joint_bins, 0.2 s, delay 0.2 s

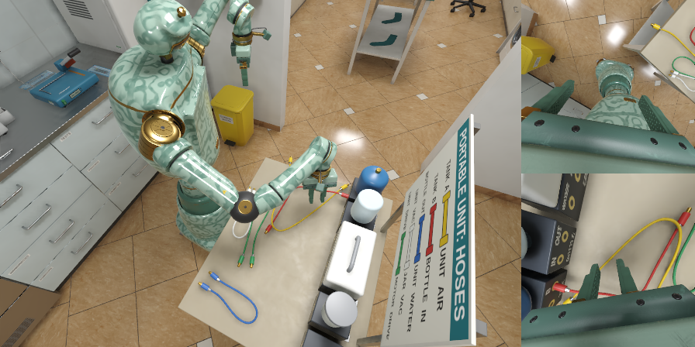R joints 67 34 -56 85 106 -143 -2, 544 -285 102, 3 -26 -97, -100 -9 -1, 29. L joints 145 40 -103 131 161 -100 114, 291 138 336, 0 0 -100, 0 -100 0, 110. Torso joints 346. Base. Camera 380 -740 898, -4 58 -81, 100 1 -4

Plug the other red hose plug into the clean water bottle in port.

124 149 129 144 137 146 164 66 128 128 128 128 128 128 128 255 128 128 128 128
